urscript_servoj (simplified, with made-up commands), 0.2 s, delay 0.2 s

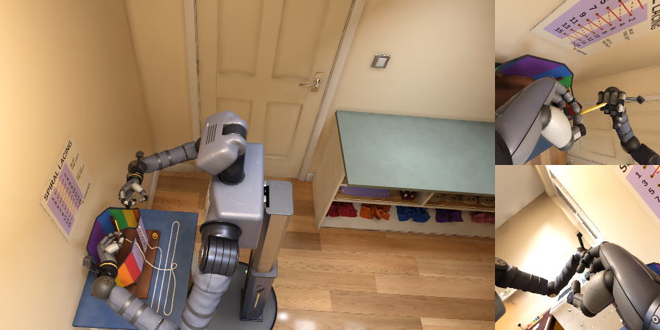R joints 19 34 -34 95 143 -67 -20, 387 -50 418, -68 74 2, 69 63 36, 5, tips 18 32 106, 18 62 108, 7 43 74, -10 40 66, -21 39 59. L joints 14 34 -22 108 97 -61 52, 438 48 384, -41 -91 -2, -81 35 47, 0, tips 17 -37 106, 19 -52 107, 7 -43 69, -10 -41 61, -21 -40 55. Torso joints 923. Base. Camera 46 649 1600, -4 -61 -79, -100 -3 7
right: servoj([0.3329, 0.6020, -0.5936, 1.6617, 2.4880, -1.1642, -0.3416])
right: rq_move(241)
right: set_thumb([0.018, 0.032, 0.106])
right: set_index([0.018, 0.062, 0.108])
right: set_middle([0.007, 0.043, 0.074])
right: set_ring([-0.010, 0.040, 0.066])
right: set_little([-0.021, 0.039, 0.059])
left: servoj([0.2470, 0.5876, -0.3864, 1.8774, 1.6903, -1.0570, 0.9138])
left: rq_move(255)
left: set_thumb([0.017, -0.037, 0.106])
left: set_index([0.019, -0.052, 0.107])
left: set_middle([0.007, -0.043, 0.069])
left: set_ring([-0.010, -0.041, 0.061])
left: set_little([-0.021, -0.040, 0.055])
set_torso([0.923])
set_base([0.000, 0.000, 0.0000])

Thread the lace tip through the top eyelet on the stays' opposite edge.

right: servoj([0.0446, 0.5447, -0.4492, 1.7497, 2.5096, -1.0403, -0.1588])
right: set_middle([0.006, 0.043, 0.074])
left: servoj([0.4304, 0.5623, -0.4620, 1.7669, 1.6689, -1.2187, 0.5943])
left: set_thumb([0.017, -0.038, 0.105])
left: set_index([0.019, -0.050, 0.106])
left: set_ring([-0.010, -0.041, 0.060])
set_torso([0.924])
